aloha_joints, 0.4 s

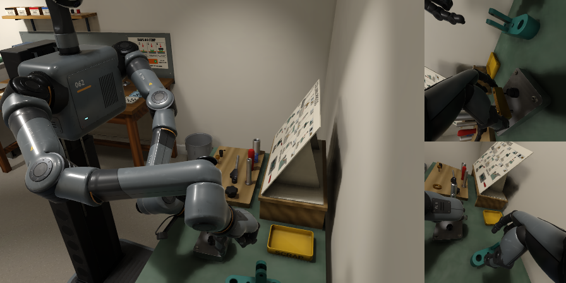R joints 53 43 -32 62 87 -77 -42, 683 -241 172, -12 5 -99, 50 86 -2, 32, tips 17 13 123, 27 80 125, 6 44 75, -13 40 67. L joints 75 -12 -101 45 45 -93 86, 570 -100 61, -5 54 -84, -98 -19 -7, 48, tips 17 -2 124, 27 -88 125, 6 -45 64, -14 -43 56. Torso joints 708. Base. Camera 866 -736 742, -36 80 -48, 92 39 -4
[1.308, -0.216, -1.763, 0.784, 0.785, -1.615, 1.504, 0.50, 0.017, -0.002, 0.124, 0.027, -0.088, 0.125, 0.006, -0.045, 0.064, -0.014, -0.043, 0.056, 0.930, 0.743, -0.551, 1.078, 1.526, -1.349, -0.738, 0.34, 0.017, 0.013, 0.123, 0.027, 0.080, 0.125, 0.006, 0.044, 0.075, -0.013, 0.040, 0.067, 0.708, 0.000, 0.000, 0.000]

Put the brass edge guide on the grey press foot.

[1.298, -0.229, -1.772, 0.758, 0.783, -1.601, 1.502, 0.34, 0.020, -0.027, 0.123, 0.025, -0.064, 0.123, 0.006, -0.045, 0.064, -0.013, -0.043, 0.056, 0.929, 0.744, -0.551, 1.079, 1.526, -1.348, -0.738, 0.34, 0.017, 0.013, 0.123, 0.026, 0.080, 0.125, 0.006, 0.044, 0.075, -0.013, 0.040, 0.067, 0.708, 0.000, 0.000, 0.000]
